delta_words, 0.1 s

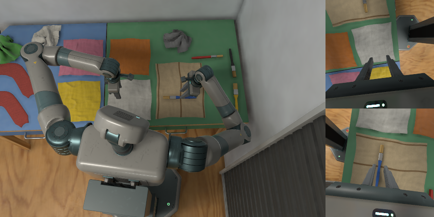R 122 1475 619, -34 94 0, 0 0 100, 31. L -217 1344 574, 0 100 0, 0 0 -100, 50. Base. Camera 2357, 1 94 34, 100 -1 0

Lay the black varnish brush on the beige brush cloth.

R right 6 away 2 cw 1 L right 0 B500500500
